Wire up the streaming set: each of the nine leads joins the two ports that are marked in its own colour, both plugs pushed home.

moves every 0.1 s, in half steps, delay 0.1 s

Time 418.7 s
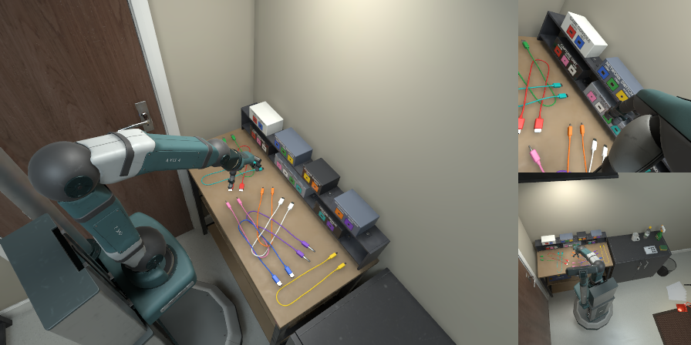C549 R492688408499600500568500574096t515488623i521606624m504606625e424591328

hold
Rm500498500
Ri498500500m500481499
Ri496500500m500456485
Ri495500500m501445462
Rm502458456
Ri498500500m502481468
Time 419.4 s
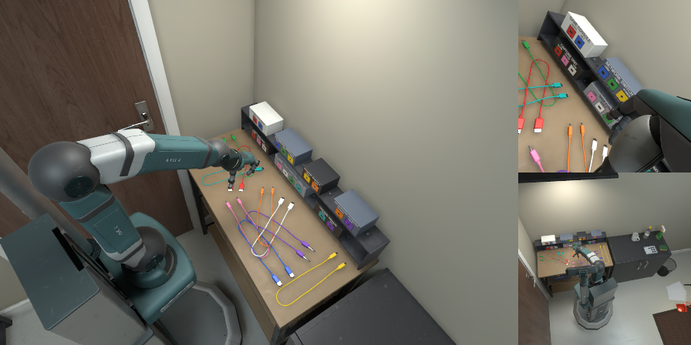C549 R492688408499600500568500574074t515488623i516605624m505548592e424591328

Rm501495486
Rm501499494
Rm500500495
R500494500
R500480500m500500498e500482500
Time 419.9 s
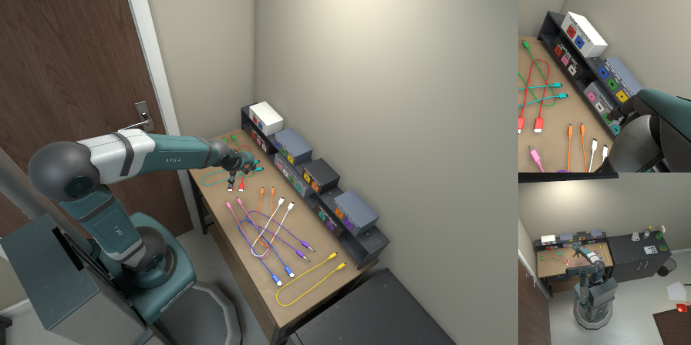C549 R492687408499600500568500574072t515488623i516605624m506543574e424591327

R500468500e502464501
R500464500e503458504
R500472500e502468501
hold
hold
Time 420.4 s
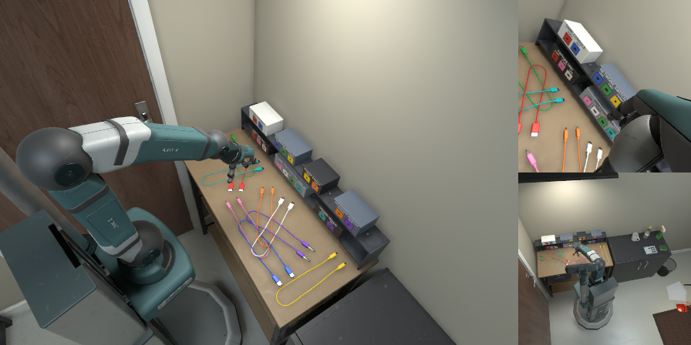C549 R492680408499600500568500574072t515488623i516605624m506543574e424583328

hold
hold
hold
R526496484500508500500t500511501i499489501
R553494466500518500500t500512501
R572492451500524500500t500514501i500486501
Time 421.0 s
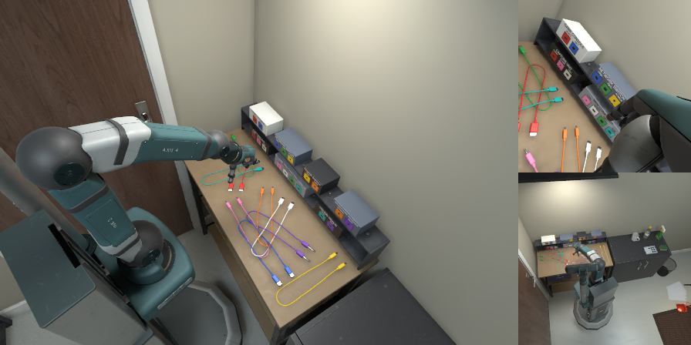C549 R495680406499600500571500571063t515493624i515599625m506543574e424583329

R583490439500528500500t500512500i500487500
R588490424501532498500t500513500i500487500
R592490412499534497500t500513500i500488500
R587490403498534499500t500512500i500488500
R582490396498534499500t500510500i500488500
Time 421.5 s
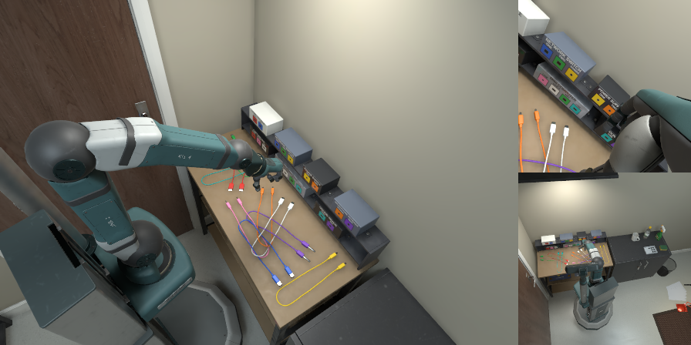C549 R517677388500600501588500548033t515513624i515579625m506543574e427583332

R574490390499534497500t500509500i500495500
R567490386499532497500t500499500
R561492381498532499500t501509498i502488497m500500499
R555492378498532499500t500503500i500497500m500500501
R546492375498532499500t501515497i501487497m500500499
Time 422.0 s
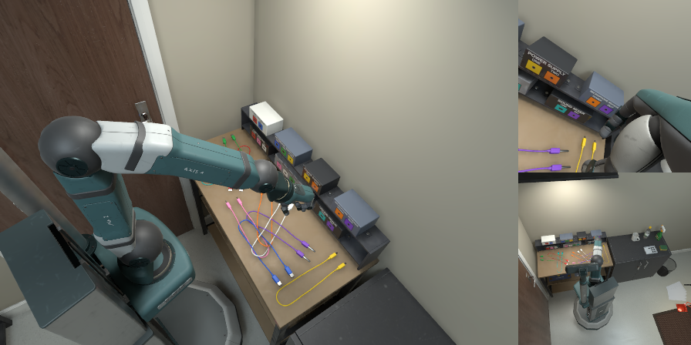C549 R537675357500600501599500516014t516525624i516565624m506543574e431583334

R537490371499532497500t500499501i499504502m500500501
R529492369499532497500i499504501
R522492368498530499500t499494501
R513492368498530499500
R504492368498530499500
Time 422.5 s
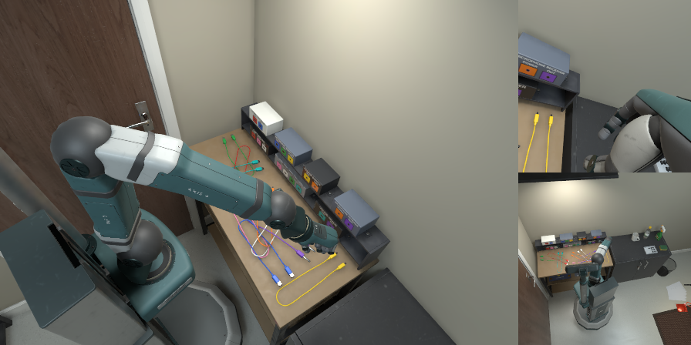C549 R544673328501600501599499490016t515525624i515568625m506543575e435583334

R497494373498528499500
R492494379498526499500
R487494393498524499500
R485494407498520499500
R484496420498518499500
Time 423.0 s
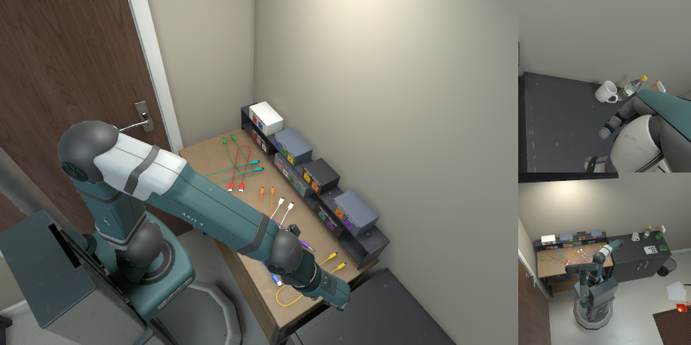C549 R543671298502600500594498466017t515524624i515569625m506543575e438583331

R484498434500514500500
R490498459499508502500
hold
R498500495498500499500
R498500499
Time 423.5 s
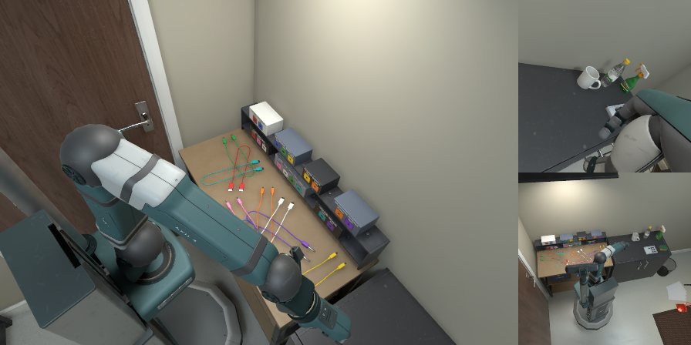C549 R541670287501600500591499458017t515524624i515569625m506543575e439583330

hold
hold
B494500500
B487500500
B486500500
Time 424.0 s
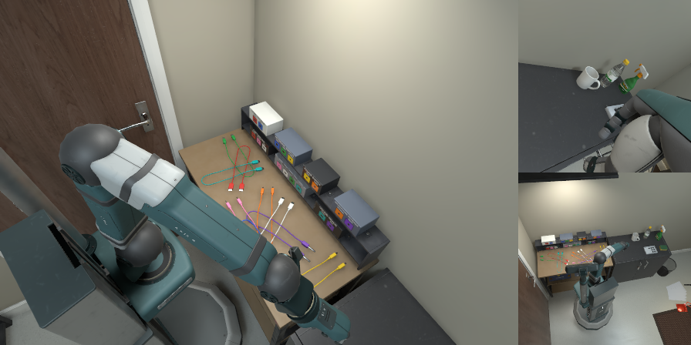C549 R539671286502600499591498458017t515524624i515569625m506543575e437583328

B493500501
B499500505
B501500512
B500500521
B500500529
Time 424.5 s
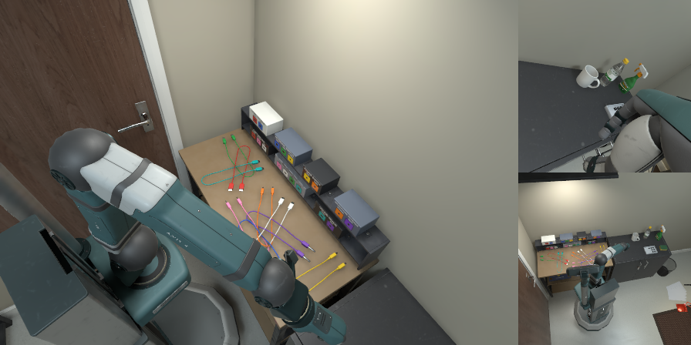C549 R539670287502600499592498460017t515524624i515569625m506543575e435583328

B500500537
B500500543
R500500500 B500500550
B500500556
R500500503 B500500562
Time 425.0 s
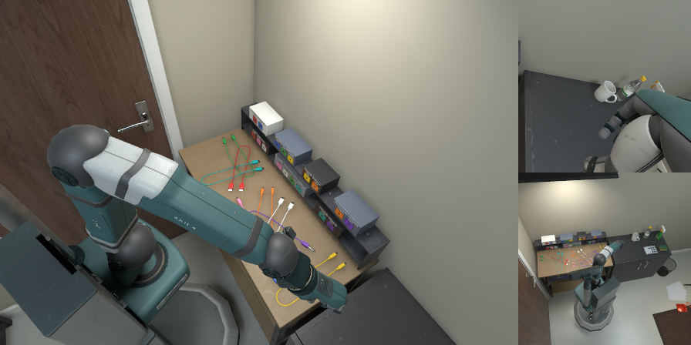C549 R543670310502600500597498478017t515524624i515569625m506543575e434583331

B500500566
B500500570
B500500575
B500500578
B500500581
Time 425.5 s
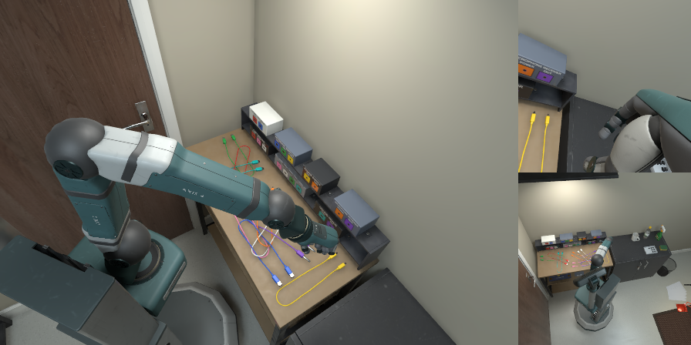C549 R541670340502600500600498502017t515524624i515569625m506543575e430583335

B500500583
B500500583
R499500503 B500500583
B500500582
B500500581
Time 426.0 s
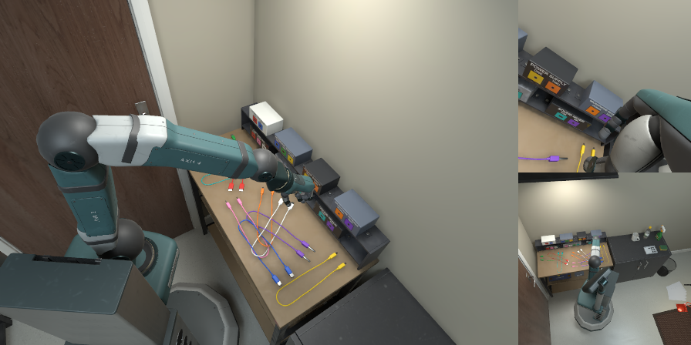C549 R529670378502600501594498533017t515524624i515569625m506543575e425583338

R500500500500500500500 B500500579
B500500576
B500500572
B500500568
B500500564
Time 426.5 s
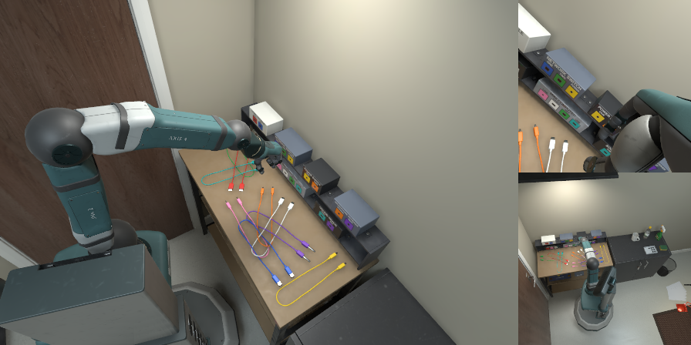C549 R508670408501600501581498558017t515524624i515569625m506543575e419583340

B500500558
B500500552
R502500500 B500500545
B500500539
B500500531
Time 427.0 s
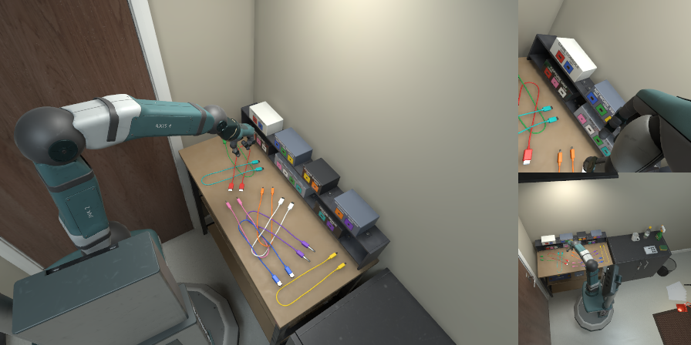C549 R488670424501600501568498573017t515524624i515569625m506543575e416583340

B500500524
B500500516
R500498498 B500500507
hold
R500500500
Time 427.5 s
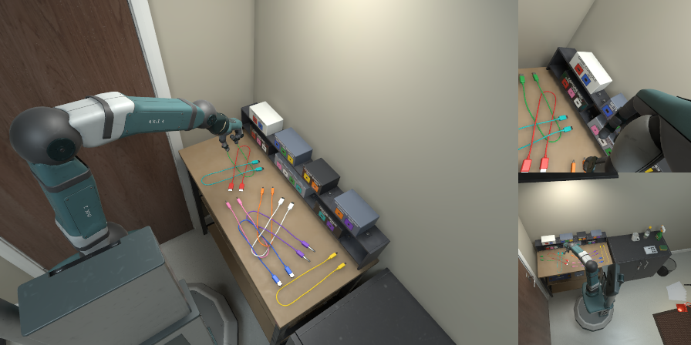C549 R481670428501600501563498578017t515524624i515569625m506543575e414583340

hold
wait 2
E490499
E466497
E433495
E401492
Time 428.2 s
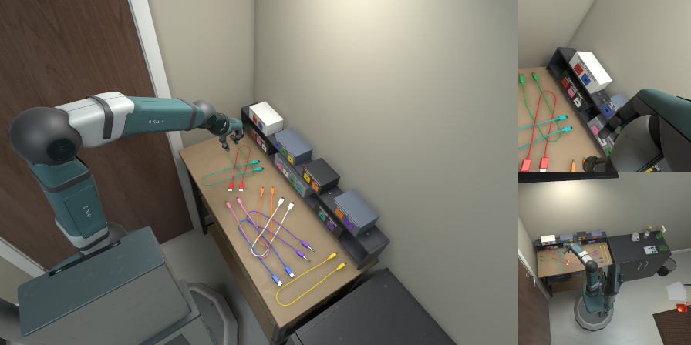C549 R482670428501600501563498578017t515524624i515569625m506543575e415583340

E379490
E372490
E382491
E408493
E443495
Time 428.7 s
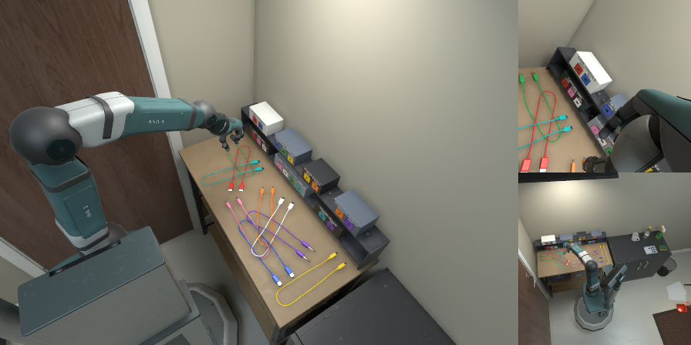C549 R482670428501600501563498578017t515524624i515569625m506543575e415583340

hold
hold
hold
hold
hold
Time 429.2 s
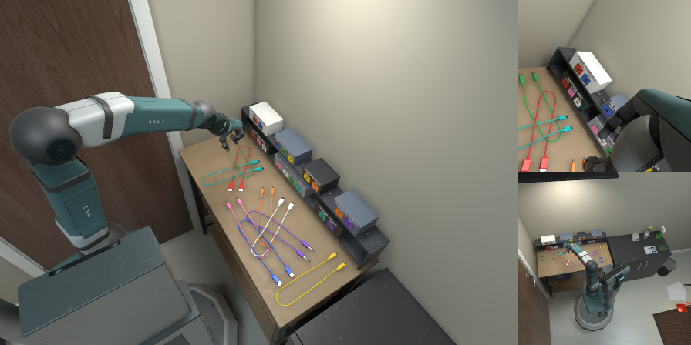C549 R482670428501600501563498578017t515524624i515569625m506543575e415583340

hold
R502514506505492489500
R502530513510484476500
R503540518514480468500
R504544519515478462500
R504548522516478457500
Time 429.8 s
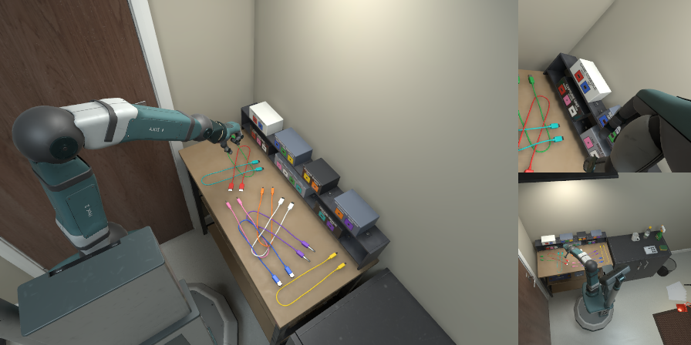C549 R483678432522597512549478585017t515524624i515569625m506543575e416583342

R505552524517478456500
R504550522516482457500
R504546522512484459500
R504540519513488463500
R504534516511490467500
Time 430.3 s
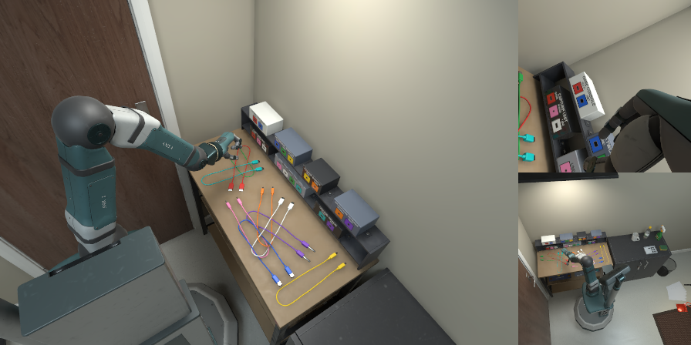C549 R486691439555577531519452586017t515524624i515569625m506543575e426588356

R502530513509492471500
R501526512508494477500
R500514507505496487500
hold
hold
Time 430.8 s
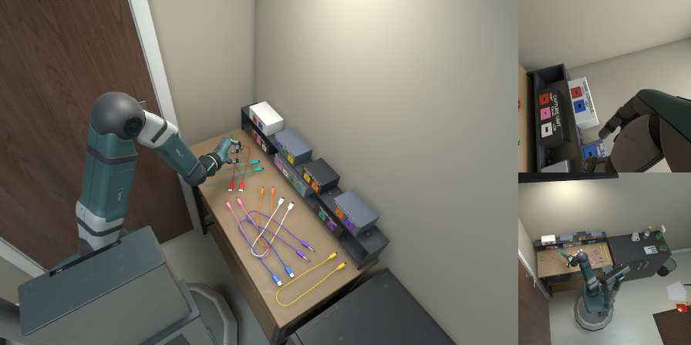C549 R487695441564567537508446584017t515524624i515569625m506543575e432593366

R504488512489496495500t500499500i500502500
R513482528474492491500
R525512546462488488500
R538552556454484484500
R543578560455484485500
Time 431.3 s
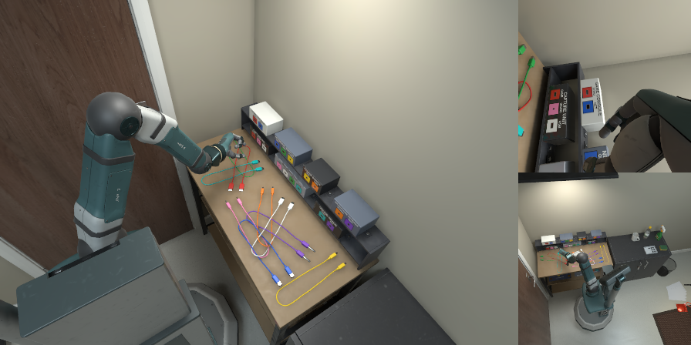C549 R492698450568569525496470595018t515524624i515571625m506543575e433595369

R541584554462484488500
R533580543470486489500
R527574535477490492500
R523566525485492496500
R520558518490496497500
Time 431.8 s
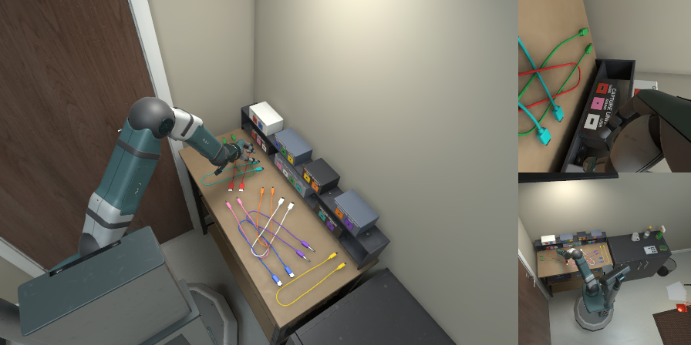C549 R502719460572568514484497599018t515524624i515571625m506543575e443609384

R513548511494498499500
R509536506497500500500
R505518504
R500506500
hold
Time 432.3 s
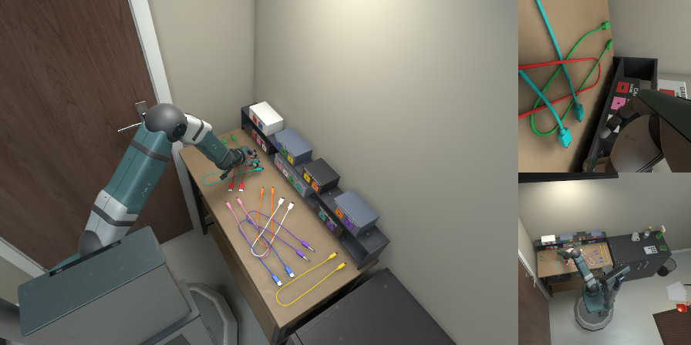C549 R504727462572568513483500599018t515524624i515571625m506543575e447615388

hold
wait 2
R498524501499498498500
R498548501
R498554501499498498500
R498542501
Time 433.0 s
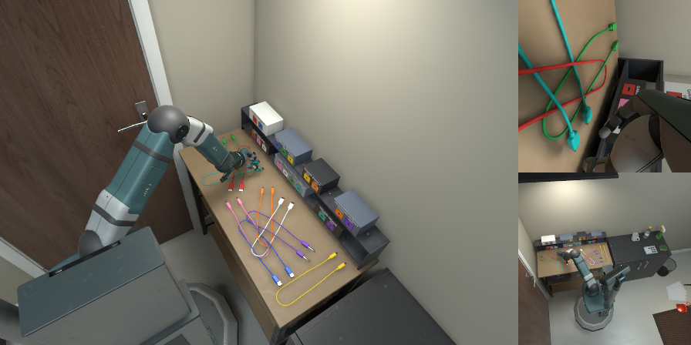C549 R504734462573567513482500598018t515524624i515571625m506543575e449620391

R497530500
R500520500
R500510500
hold
hold
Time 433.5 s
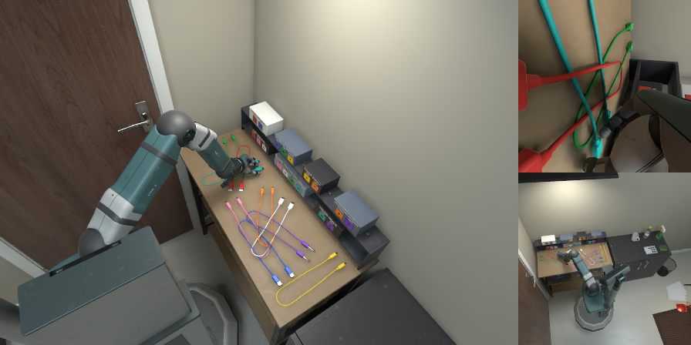C549 R504740462573567513482501598018t515524624i515571625m506543575e450624393

Rt500504500i500495500
hold
Rt500504500i500495500
Rt500504500i500494500
Ri500495500
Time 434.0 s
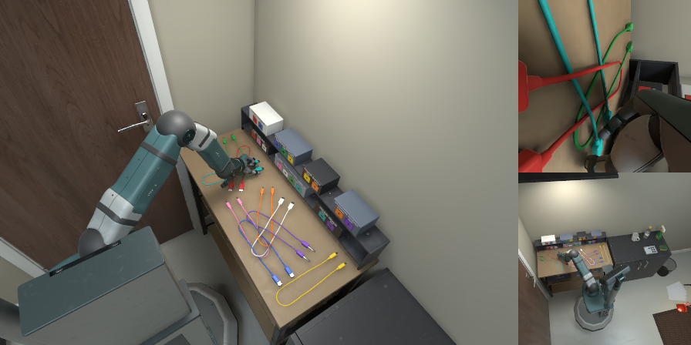C549 R504740462573567513482501598011t515528624i515565626m506543575e450624393

Rt500503500i500494500
Rt500503500i501494500
Rt500503500i501494500
Rt500503499i501495498
Rt501513496i502486494m500500497
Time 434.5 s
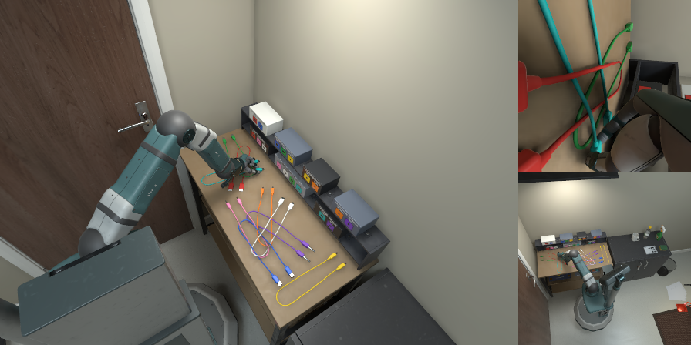C549 R504740462573567513482500598006t515530624i516559626m506543575e450624393

Rt502523492i504478490
Rt502525490i504477489m500500497
Rt502525491i504477490m500500497
Rt503524491m500500497
Ri503476489m500500497
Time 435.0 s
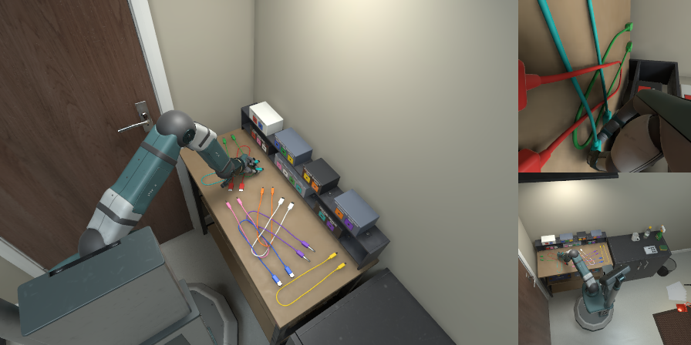C549 R504740462573567513482500598003t514532624i518558625m507544570e450624393

R500502500500500500500m500500497
R500502500
Rt504524491m500500497
hold
Rm500500497
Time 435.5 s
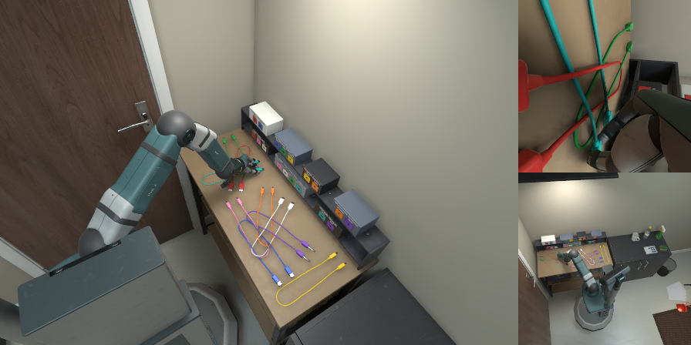C549 R504740462573567513482500598004t515532624i516558625m507544566e450624393

R498492501
R494474505500498500500
R487460512499496498500m500501498
R474452521499492498500
R460452534499490498500
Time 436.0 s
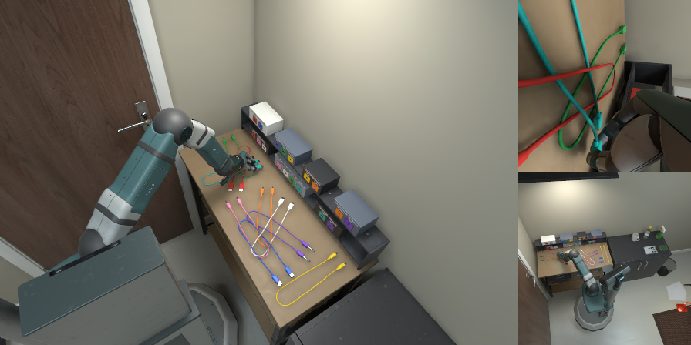C549 R501734464573566515480501598004t515532624i516558625m507544563e446619391

R446456549499486498500
R436460558499482498500
R428466564498482497500
R425472564499480496500
R426478565500482497500
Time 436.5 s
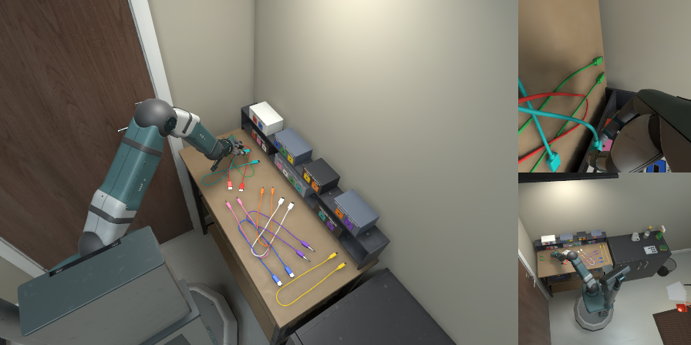C549 R485723478572565525465503594004t515532624i516558625m507545562e436614393

R428484561499484498500
R435488557499484498500
R443494548500486497500
R453502541500488497500
R465504530499492498500
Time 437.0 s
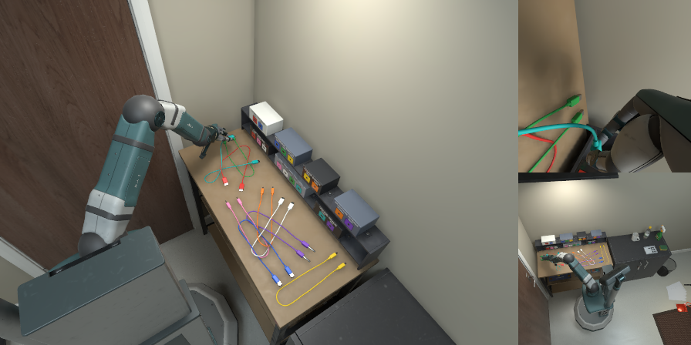C549 R469720493569563535452504588004t515532624i516558625m507545562e430616397

R481502514500496500500
hold
hold
R498500501
hold
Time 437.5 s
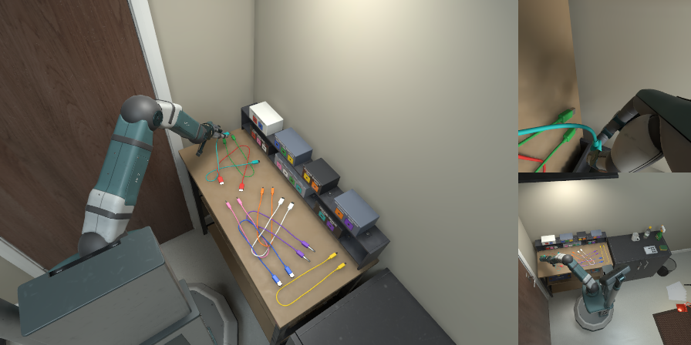C549 R465720496569563536450505586004t515532624i516558625m507545562e429617398

hold
hold
hold
B499500500
B494500500
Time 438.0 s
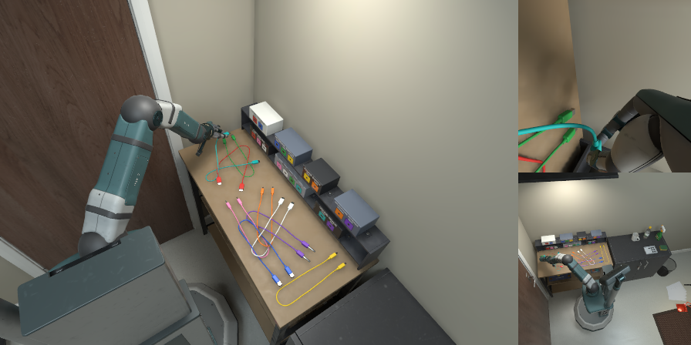C549 R465720496569563536450505586004t515532624i516558625m507545562e429617398

B487500500
B479500499
B473500498
B466500498
B460500498
